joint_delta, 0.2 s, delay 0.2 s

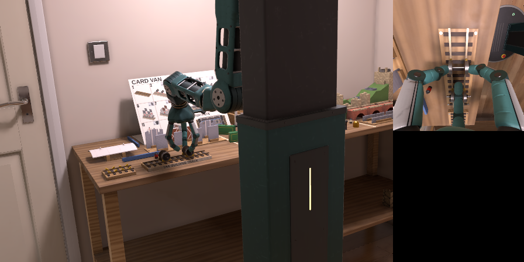R joints -8 0 101 -27 -72 -136, 431 4 52, -2 0 -100, -83 56 1, 39, tips 0 -30 152, 26 15 152, -20 12 150. Torso joints 774. Base. Camera -787 611 436, 85 -46 -24, -49 -87 -7

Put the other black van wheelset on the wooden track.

R500500499500500500499t500499500i501500500m500500500
